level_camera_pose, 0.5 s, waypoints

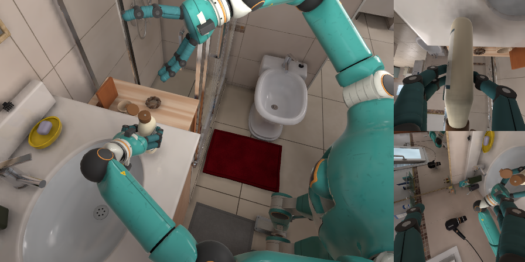R -82 306 406, -86 33 -38, 37 93 -2, 126, tips 0 -75 146, 12 74 147, -12 74 147. L -118 588 387, 28 58 77, -94 0 34, 36, tips 0 27 145, 12 -27 146, -12 -25 146. Camera 714, 4 83 55, 100 -5 0
R479576351414533462537593498126t500500500i500500500m500500500 L471647347528558577406500534036t500500500i500500500m500500500

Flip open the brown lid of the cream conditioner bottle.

R480576351 L482648392498558582400500497021t500475490i500521493m500520493
